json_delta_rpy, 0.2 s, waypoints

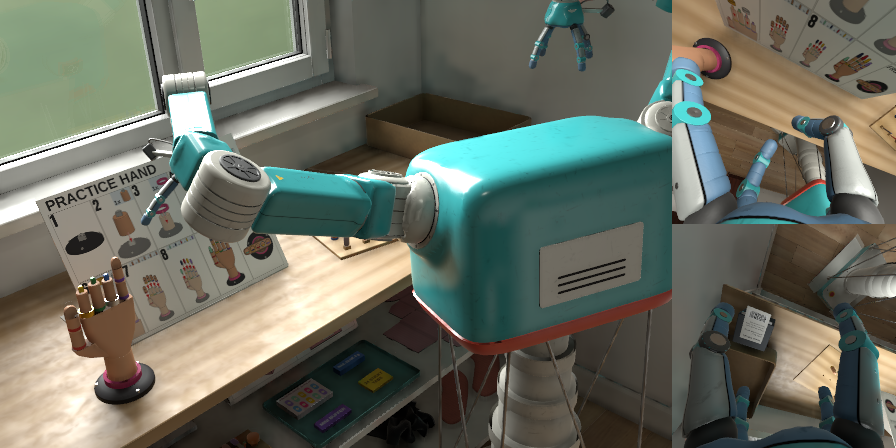R 437 -324 328, 0 0 -100, 0 100 0, 126, tips 0 -73 123, 72 0 123, 0 72 123, -72 0 123. L 235 535 236, 2 2 -100, 100 5 2, 28, tips 0 21 123, 96 0 108, 0 -20 123, -96 0 108. Base. Camera -936 692 797, 84 -28 -46, -35 -93 -7

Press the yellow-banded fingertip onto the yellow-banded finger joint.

{"right": {"position": {"x": 0.1, "y": 0.1, "z": 0.0}}, "left": {"position": {"x": 23.7, "y": -46.9, "z": -12.0}, "rotation": {"roll": -0.4, "pitch": -0.2, "yaw": -1.0}, "thumb": {"thumb_x": 0.0, "thumb_y": -0.7, "thumb_z": 0.1}, "index": {"index_x": -0.7, "index_y": 0.0, "index_z": 0.6}, "middle": {"middle_x": 0.0, "middle_y": -0.3, "middle_z": 0.1}, "ring": {"ring_x": 0.0, "ring_y": 0.0, "ring_z": 0.4}}}
